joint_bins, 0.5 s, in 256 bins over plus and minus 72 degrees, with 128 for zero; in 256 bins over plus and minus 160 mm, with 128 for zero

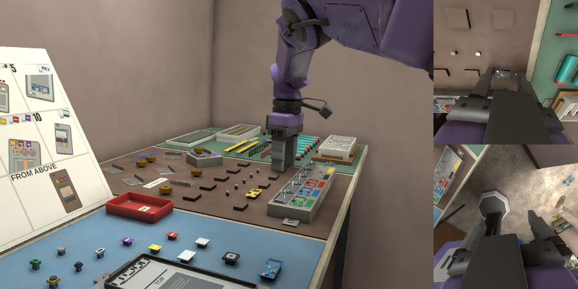R joints 151 68 69 122 1 -139 109, 338 -257 308, 0 0 -100, 0 -100 0, 94. L joints 105 -12 39 45 -14 -80 86, 605 -20 18, 0 0 -100, 42 -91 0, 56. Torso joints 687. Base. Camera -70 591 252, 83 -52 -21, -52 -85 3

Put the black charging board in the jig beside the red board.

128 128 128 128 128 128 128 255 130 128 128 129 129 127 129 112 128 128 128 128
